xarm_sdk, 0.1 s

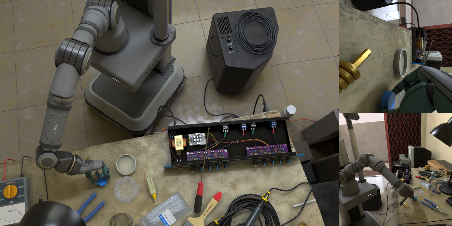R 506 299 704, 34 51 -79, -84 55 0, 18, tips 13 18 105, 13 59 106, 6 37 54. Camera 464 552 1806, -25 -17 -95, -56 83 0
arm.set_servo_cartesian([506.0, 298.8, 704.4, -179.9, 37.7, -123.1])
arm.set_gripper_position(186)
arm.move_thumb(12.7, 17.7, 104.6)
arm.move_index(13.0, 58.5, 105.9)
arm.move_middle(5.6, 37.3, 54.4)

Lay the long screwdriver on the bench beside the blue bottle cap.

arm.set_servo_cartesian([505.4, 299.3, 699.3, -179.9, 37.8, -123.0])
arm.set_gripper_position(28)
arm.move_thumb(12.9, 24.9, 103.5)
arm.move_index(13.7, 51.0, 104.6)
arm.move_middle(5.6, 37.3, 54.3)
